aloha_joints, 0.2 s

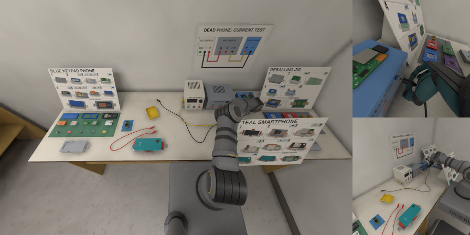R joints 7 80 -56 64 74 28 37, 572 -387 32, 50 11 -86, -7 -98 -17, 2, tips 15 28 90, 17 47 91, 5 38 52. Torso joints 575. Base. Camera 11 158 736, 57 0 -82, 0 -100 0
[0.126, 1.402, -0.980, 1.112, 1.289, 0.488, 0.649, 0.03, 0.015, 0.028, 0.090, 0.017, 0.047, 0.091, 0.005, 0.038, 0.052, 0.575, 0.000, 0.000, 0.000]

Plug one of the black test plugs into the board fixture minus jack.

[0.108, 1.449, -1.040, 1.053, 1.238, 0.528, 0.799, 0.00, 0.019, 0.045, 0.081, 0.020, 0.030, 0.078, 0.005, 0.038, 0.053, 0.575, 0.000, 0.000, 0.000]
